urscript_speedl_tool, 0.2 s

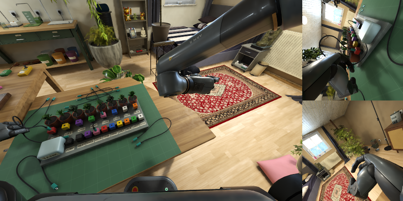R 233 262 378, 41 35 84, 90 1 -44, 5, tips 17 31 107, 25 62 109, 6 44 75, -13 40 66. L -613 451 211, -20 82 53, -83 14 -54, 5, tips 18 -31 108, 25 -62 109, 6 -44 74, -13 -40 66. Base. Head -1 47. Camera 526, 0 74 68, 100 0 0

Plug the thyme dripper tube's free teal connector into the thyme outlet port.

speedl(in_tool([0.000, 0.000, 0.000, 0.00, 0.00, 0.00]), a=5) # right
rq_move(241) # right
set_thumb([0.000, 0.000, 0.000]) # right
set_index([0.000, 0.000, 0.000]) # right
set_middle([0.000, 0.000, 0.000]) # right
set_ring([0.000, 0.000, 0.000]) # right
speedl(in_tool([0.000, 0.000, 0.000, 0.00, 0.00, 0.00]), a=5) # left
rq_move(252) # left
set_thumb([0.000, 0.000, 0.000]) # left
set_index([-0.001, 0.014, 0.000]) # left
set_middle([0.000, 0.000, 0.000]) # left
set_ring([0.000, 0.000, 0.000]) # left
set_base([0.000, 0.000, 0.00])
set_head([0.00, 0.00])
